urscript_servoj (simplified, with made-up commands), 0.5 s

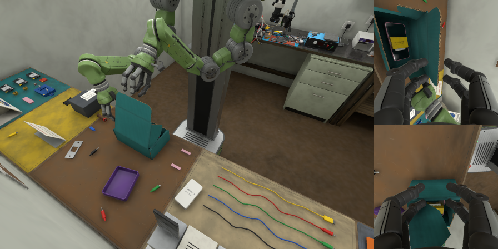R joints 7 8 44 61 140 149 -58, 554 -168 90, 1 34 -94, -100 3 0, 40, tips 19 -28 147, 18 28 146, -18 28 146, -18 -28 147. L joints -43 -6 57 88 110 121 -15, 535 -55 270, 74 -2 -67, 67 -3 74, 30, tips 19 23 146, 18 -23 147, -18 -23 146, -18 23 147. Torso joints 746. Base. Camera 936 410 712, -59 -32 -74, -50 87 2
right: servoj([0.1165, 0.1378, 0.7734, 1.0632, 2.4468, 2.6082, -1.0042])
right: rq_move(174)
right: set_thumb([0.019, -0.028, 0.147])
right: set_index([0.018, 0.028, 0.146])
right: set_middle([-0.018, 0.028, 0.146])
right: set_ring([-0.018, -0.028, 0.147])
left: servoj([-0.7425, -0.1113, 0.9973, 1.5287, 1.9144, 2.1044, -0.2704])
left: rq_move(195)
left: set_thumb([0.019, 0.023, 0.146])
left: set_index([0.018, -0.023, 0.147])
left: set_middle([-0.018, -0.023, 0.146])
left: set_ring([-0.018, 0.023, 0.147])
set_torso([0.746])
set_base([0.000, 0.000, 0.0000])

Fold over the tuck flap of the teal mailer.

right: servoj([0.1038, 0.1530, 0.7089, 1.0835, 2.4997, 2.5367, -0.9458])
right: set_middle([-0.018, 0.027, 0.146])
left: servoj([-0.6948, -0.0466, 0.9184, 1.4782, 2.0049, 2.0207, -0.2221])
left: rq_move(228)
left: set_thumb([0.019, 0.015, 0.146])
left: set_index([0.018, -0.013, 0.147])
left: set_middle([-0.018, -0.014, 0.147])
left: set_ring([-0.018, 0.014, 0.147])
set_base([0.000, 0.000, 0.0002])
